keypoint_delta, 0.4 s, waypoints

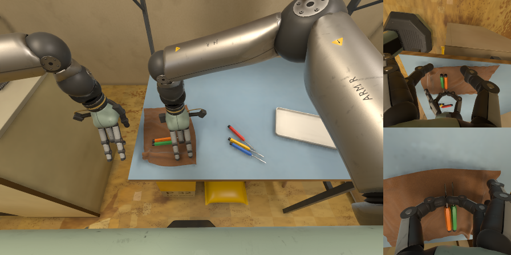R -37 561 345, 9 99 -10, 12 -11 -99, 0, tips 0 -10 129, 23 82 143, 0 5 131, -23 87 141. L -234 505 330, 18 98 0, -3 0 100, 54, tips 0 36 145, 23 -101 131, 0 -36 147, -23 -102 129. Base. Camera 576, 0 82 57, 100 0 0

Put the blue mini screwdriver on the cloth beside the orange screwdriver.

R500500500499501512502499488t500494500i500516491m500509500r500511492 L500500500500500504500500495t500500500i500497497m500500500r500500500 B500500500
